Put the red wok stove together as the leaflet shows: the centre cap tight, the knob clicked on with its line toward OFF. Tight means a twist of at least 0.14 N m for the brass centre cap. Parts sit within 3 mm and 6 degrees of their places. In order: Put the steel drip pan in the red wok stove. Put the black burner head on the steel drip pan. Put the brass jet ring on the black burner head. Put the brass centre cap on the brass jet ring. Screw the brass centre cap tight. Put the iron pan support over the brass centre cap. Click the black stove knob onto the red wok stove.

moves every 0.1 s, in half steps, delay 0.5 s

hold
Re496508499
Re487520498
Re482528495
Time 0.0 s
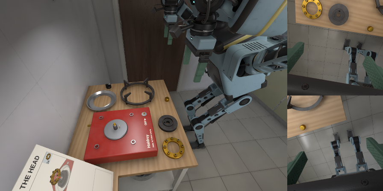C542 R532565442499600499495501600110e550532513 L541563353500600500496500600110e611528328

hold
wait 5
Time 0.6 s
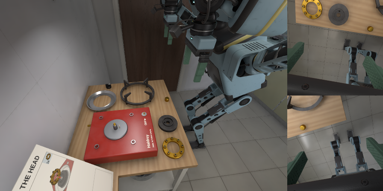C542 R532565442500600499495501600110e548535513 L541563353500600500496500600110e611528328

B504504504
B511510512
B518517520
B524524526
B529529531
B533533536
B535535539
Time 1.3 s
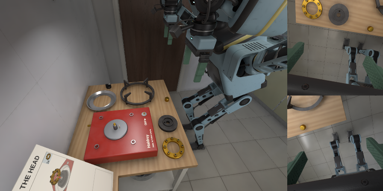C542 R532565441499600499495501600110e547536512 L541563352500600499495501600110e611528328

B536536539
B535535538
B533533536
B529529533
B524524527
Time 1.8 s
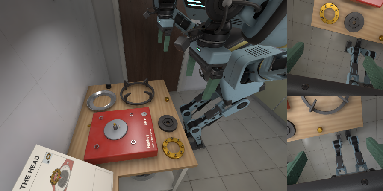C542 R521565416499600499485501599110e529536488 L540563329500600499485501599110e612528312

B519519521
B513512514
hold
hold
hold
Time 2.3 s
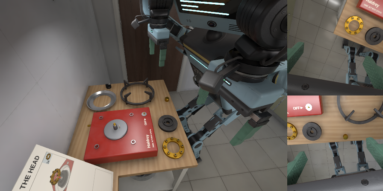C542 R511565380500600499471501596110e509536453 L541563296500600500472500596110e615528290

hold
hold
hold
hold
hold
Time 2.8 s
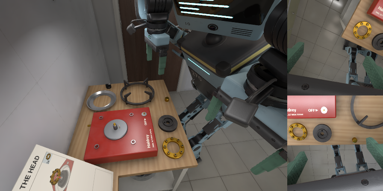C542 R509565369500600499467501594110e504536442 L543563286500600500468500595110e617528283

E493500
E471500
E439500
E408501
E391501
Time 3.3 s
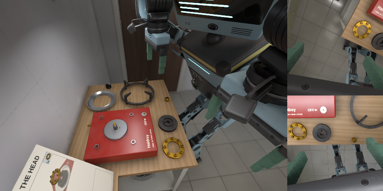C542 R509565369500600499467501594110e504536442 L543563286500600500468500595110e617528283

E394501
E418501
hold
hold
hold
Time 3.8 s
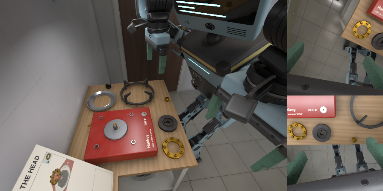C542 R509565369500600499467501594110e504536442 L543563286500600500468500595110e617528283

hold
hold
hold
hold
R483516516498502499460
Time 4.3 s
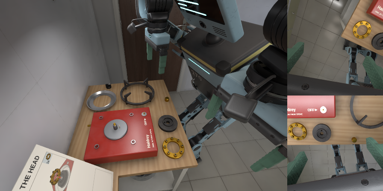C542 R509565369500600499467501594110e504536442 L543563286500600500468500595110e617528283

R464534533494506498460
R449548550492510498460
R443554557490512497460
R441556556488514497460
R439558556487516496460
R439558556485520496464e479546590
R439558556482522497500e487546592
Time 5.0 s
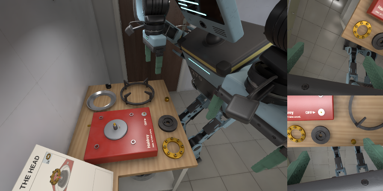C542 R506569372500600497469503595093e501538447 L543563286500600500468500595110e617528283

R439558554480524498500e492552593
R437558553478526498500e498554589
R438556551476528497500e506552589
R438556551477528500500e513552587
R438558551477526502500e519550582
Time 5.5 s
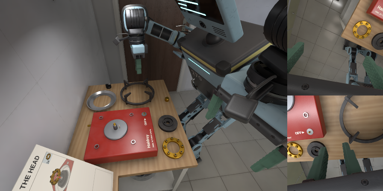C542 R489584387502599486483515597021e492551469 L543563286500600500468500595110e617528283

R436558551478526504500
R436558551480524505500
R436562551482522503500
R434562550484520504500
R434564550486518504500
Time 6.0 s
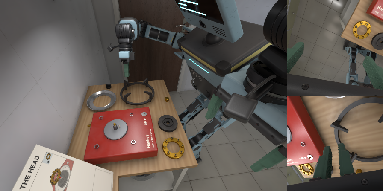C542 R473599401498594465507535594014e492564493 L543563286500600500468500595110e617528283

R438564545488514505500
R444562538491510504500
R455556527493508502500
R468544512495506503500
R482524503
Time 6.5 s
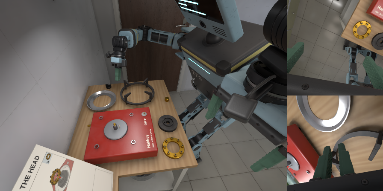C542 R455615415486586451524551582014e498577509 L543563286500600500468500595110e617528283

R494508500499502502500
R500500500
hold
R500496500
R500476500e498484499
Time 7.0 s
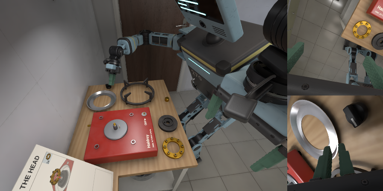C542 R441630423479581446530558575014e501585513 L543563287500600500468500595110e617528283

R499462498
R498490493
R495534488501500498500
R493554488
R492550485
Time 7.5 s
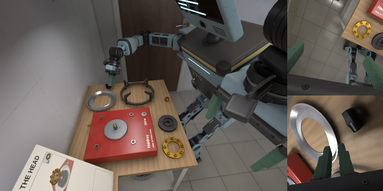C542 R441631423477581446530559575014e501585513 L543563286500600500468500595110e617528283

R494538486
R496526484
R496514491
hold
R500500500
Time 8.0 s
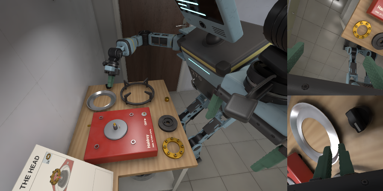C542 R440633421478581446531558575014e499585511 L543563286500600500468500595110e617528283

hold
R500500500500500500486
hold
hold
hold
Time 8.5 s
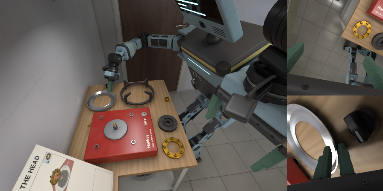C542 R438639419478581446531558575014e498588508 L543563286500600500468500595110e617528283

R500496500498500499500
R502480501488500505500
R502458499481500509500
R509440482486500506500
R520428460493500502500e492472492
R529430442e485466479
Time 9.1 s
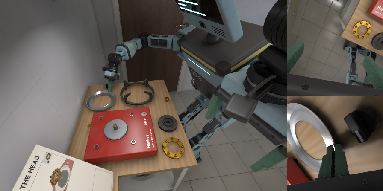C542 R438639418478581446531559575002e498588508 L543563286500600500468500595110e617528283

R535436433
R539442426
R541448422
R542452418
R542458418
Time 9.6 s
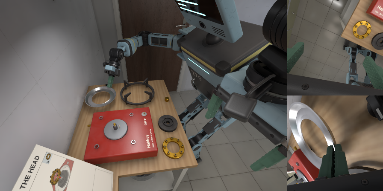C542 R441626413475575438528567569002e499586511 L543563287500600500468500595110e617528283

R544464417e478470438
R545468415498500501500
R547472414
R548480412
R546490411
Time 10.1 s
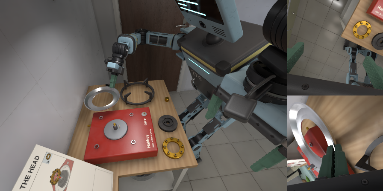C542 R452612393475575438528567569002e493579500 L543563286500600500468501595110e617528283

R545504415
R540524424
R534544439e497508443
R521550462e498518462
R509542484e499520483
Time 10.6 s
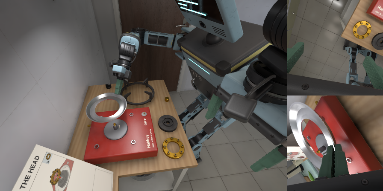C542 R465605370475574438528567569002e488572482 L543563286500600500468501595110e617528283

R503528497
hold
hold
hold
hold
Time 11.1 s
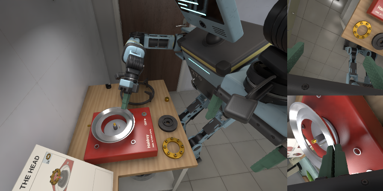C542 R473614354475574438528567569002e487574465 L543563286500600500468500595110e617528283

R499502502498500501500
R501504502497500503500
R501508502
R500508500
R500512500
R502512501
R502512501
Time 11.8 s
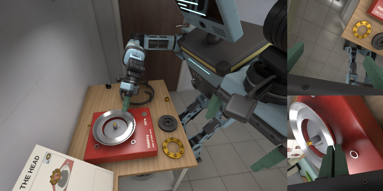C542 R473616354475574438528567568002e487576465 L543563286500600500468500595110e617528283

R500510500
R500510500
R500510500
R500508500
hold
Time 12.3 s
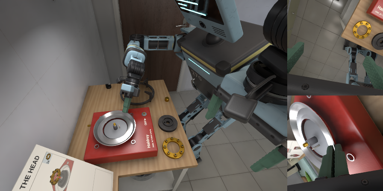C542 R473619354474573437527568568002e487578465 L543563286500600500468500595110e617528283

hold
R500500500500500500512 L521520506
L545544511
L563560513
R501498502 L570566516
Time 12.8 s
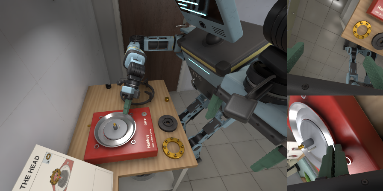C542 R473622354474573437527568568002e486580465 L543563286500600500468500595110e617528283

R504484522502500501500 L572570518
R507468541504500499500 L570568518e556586472
R505472541 L551548512e538562484
R503486528502500499500 L527526508e517538490
R499496518503500497500 L513514504e506524493
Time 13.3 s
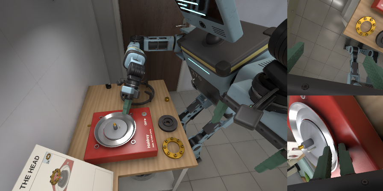C542 R473622354474573437528568568014e486580465 L551571288500600499468501595110e625535279

R498494516 L512512503e504524493
R500494516502500499500 L512512503e507528491
R500494516 L514512502e502530492
R499496518502500499500 L514512502
R497496518504500499500 L512512503
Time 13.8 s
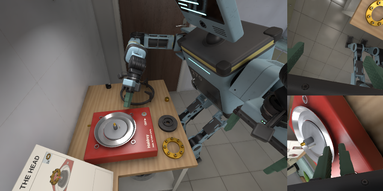C542 R475617362474575439528567569014e487576472 L566585292500600499468501595110e637554273

R497496518 L512512503
R500494516502500499500 L516514502502500501500e496544493
R499494518 L514514502e498542493
R500494523502500499500 L513514506500502500500e504520499
R496492543509500496500 L519526514e544470521
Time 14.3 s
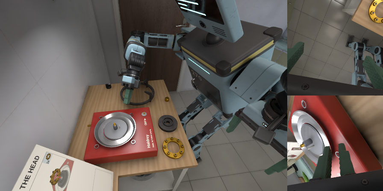C542 R474615366475576440529565571014e487575476 L569589292500600499468501595110e637562271

R493488562514500496500 L529542521e574442539
R495484571514500494500 L532546526e565462535
R495486571517500492500 L505536535
R491490570519500491500 L473526544
R489490570519500491500 L459522551
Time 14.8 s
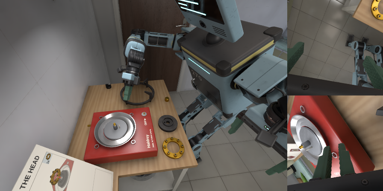C542 R474614371476578442529563572014e488574480 L573592293500600500468500595110e637571269

R491490570521500491500 L456518552e364608453
R492490573521500491500 L457516550e362592474
R492488573521500491500 L455514550e380550489
R491488585526500489500 L448518558e384526501
R488484601530500488500 L439520570501502498500e373518508
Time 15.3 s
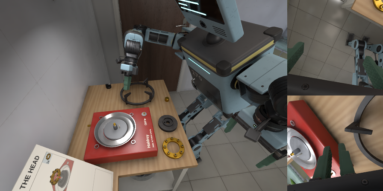C542 R473611389481587454533550580014e491570491 L575602302500600500468500595110e642568271

R486484610530500488500 L430522578e373504516
R485484612528500489500 L428524579e385486524
R485482612524500490500 L430522578e398470530
R486482610519500491500 L430524578e408462532
R486486600514502494500 L431526576e414460538
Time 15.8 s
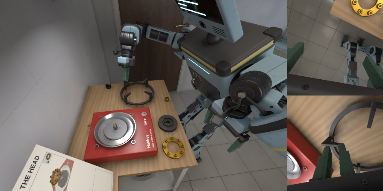C542 R470608409488595472536530588014e494566499 L562607315500600500468500595110e608587265

R487488584511502497500 L431528576e416466547
R491492554509500498500 L435538569501502502500e424490547
R496496522 L444552559e438516545
L462560539
L482556520
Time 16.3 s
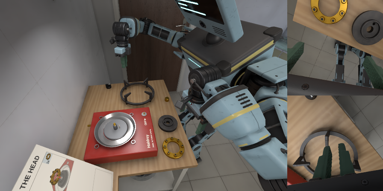C542 R466603439498600494538506592014e500564510 L544613336501600499469501595110e577583272

L494540507
hold
hold
hold
L503516497500486500500
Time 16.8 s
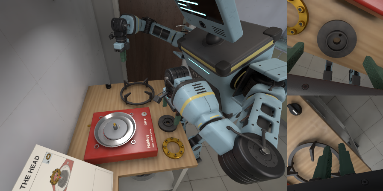C542 R464601451500600500538500593014e504564515 L528624352500600499470501595110e558582283

L504530495500474500500
L505542495502476499500
L503546497502484501500
L502542499500490500500
L500534500
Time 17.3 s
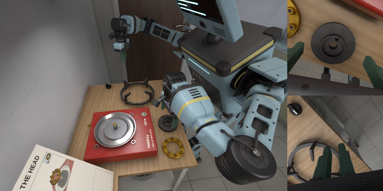C542 R464601451500600500538500592014e503564515 L527629353500600500470500595110e558585284

L499518502
L500506500
hold
hold
L500500500500500500460
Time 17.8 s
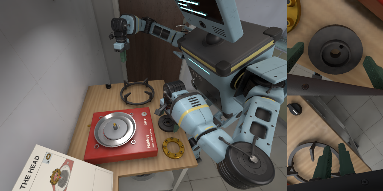C542 R464601451500600500538500592014e503564515 L528640352500600500453500588110e560591282

L500500500500500500460
L500500500500500500460
L500500500500500500490
L500496500500502500490
L500474500500508500490
